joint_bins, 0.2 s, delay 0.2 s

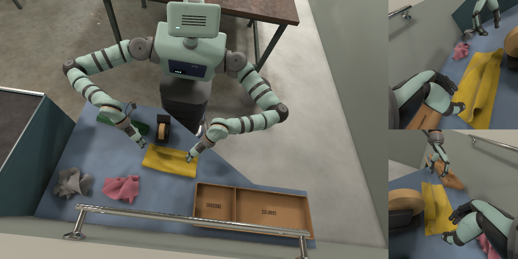R joints 65 76 -42 120 100 -60 38, 520 -157 91, -7 21 -97, 77 64 8, 27, tips 12 19 104, 18 59 105, 3 59 105. L joints 86 64 -63 115 83 -65 61, 556 83 90, 0 -11 -99, -81 58 -7, 27, tips 13 -19 104, 18 -59 105, 3 -59 105. Torso joints 119. Base. Camera 810 32 875, -44 5 -90, -11 99 11

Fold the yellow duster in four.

128 128 128 128 128 128 128 87 128 128 128 128 128 128 128 128 128 124 128 126 127 124 130 121 90 128 128 128 128 127 128 128 127 128 128 128 128 128
